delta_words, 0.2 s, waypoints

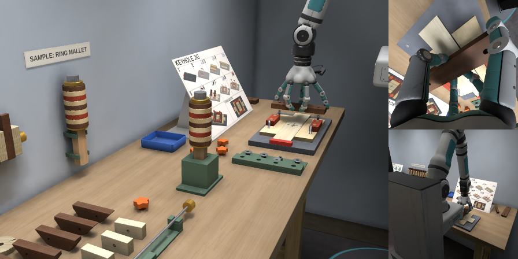R 375 384 1393, 0 100 0, -44 0 -90, 44, tips 0 -30 146, 92 -32 143, 16 26 146, -17 26 146, -92 -32 143. Base. Camera 1309, 0 32 95, 100 1 0

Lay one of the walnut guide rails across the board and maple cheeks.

R right 1 down 5 near 1 close 15t500530482i498503502m496474488r504472487l503503501 B500500500
